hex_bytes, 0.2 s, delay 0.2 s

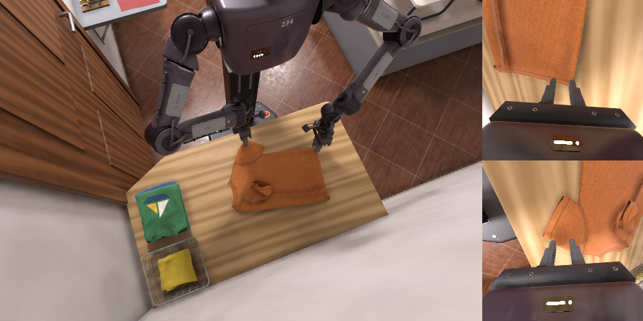R 28 1105 392, 11 92 -37, 24 -38 -89, 26. L 354 1109 367, -2 94 -35, -14 34 93, 25. Base. Camera 1159, 1 96 26, 100 -1 0

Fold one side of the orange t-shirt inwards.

81C7F681A8A482082DC277F37FE82576D7F77F9BDC800800800
